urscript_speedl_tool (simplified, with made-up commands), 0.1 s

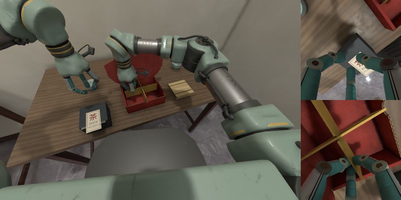R -99 412 382, 6 100 -1, -62 3 -78, 0, tips 0 -5 146, 8 6 147, -6 4 146. L -257 310 299, 0 100 0, 100 0 9, 23, tips 0 20 147, 17 -10 146, -17 -10 146. Base. Camera 492, 0 80 60, 100 0 0

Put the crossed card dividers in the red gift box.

right: speedl(in_tool([-0.006, 0.000, 0.060, 0.00, 0.00, 0.00]), a=5)
right: rq_move(228)
right: set_thumb([0.000, 0.000, 0.000])
right: set_index([0.000, 0.000, 0.000])
right: set_middle([0.000, 0.000, 0.000])
left: speedl(in_tool([0.000, 0.000, 0.000, 0.00, 0.00, 0.00]), a=5)
left: rq_move(213)
left: set_thumb([0.000, 0.000, 0.000])
left: set_index([0.000, 0.000, 0.000])
left: set_middle([0.000, 0.000, 0.000])
set_base([0.000, 0.000, 0.00])
